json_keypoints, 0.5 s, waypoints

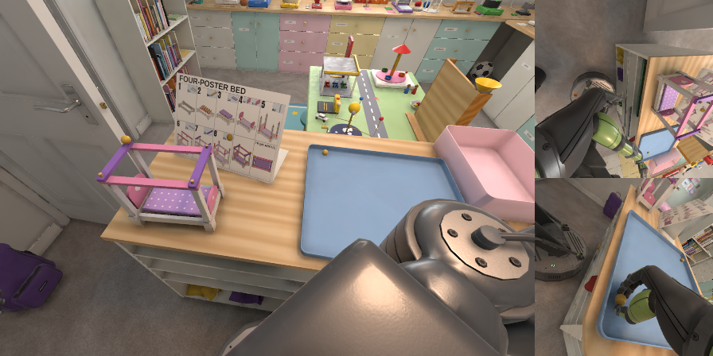R -86 -583 26, -1 1 -100, 85 53 0, 17, tips 15 29 125, 23 62 125, 6 61 125, -9 40 61, -21 39 55. L 428 265 247, -7 -98 -18, -15 -17 97, 96, tips 15 12 123, 21 -106 124, 4 -106 125, -13 -107 122, -28 -104 102. Base. Head -37 49. Camera 80 -48 611, 52 -39 -76, -61 -80 0
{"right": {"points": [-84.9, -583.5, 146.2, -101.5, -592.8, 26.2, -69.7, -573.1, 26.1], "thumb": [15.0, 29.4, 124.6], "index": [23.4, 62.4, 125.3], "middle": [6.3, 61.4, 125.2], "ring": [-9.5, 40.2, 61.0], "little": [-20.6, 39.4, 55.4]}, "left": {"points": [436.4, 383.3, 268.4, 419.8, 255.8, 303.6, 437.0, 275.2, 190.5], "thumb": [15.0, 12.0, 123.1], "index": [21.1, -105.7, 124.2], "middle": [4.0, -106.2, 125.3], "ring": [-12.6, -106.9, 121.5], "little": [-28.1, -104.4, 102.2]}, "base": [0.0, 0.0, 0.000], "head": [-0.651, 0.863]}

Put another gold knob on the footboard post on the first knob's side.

{"right": {"points": [-16.7, -540.4, 195.2, -27.3, -545.9, 75.2, -7.2, -533.5, 75.2], "thumb": [15.8, 37.7, 122.6], "index": [23.5, 59.3, 124.9], "middle": [6.2, 57.8, 123.8], "ring": [-10.4, 41.1, 58.2], "little": [-20.8, 39.9, 53.3]}, "left": {"points": [437.1, 383.7, 268.3, 420.2, 256.2, 303.1, 438.0, 275.8, 190.1]}, "base": [-0.3, -0.3, 0.000]}
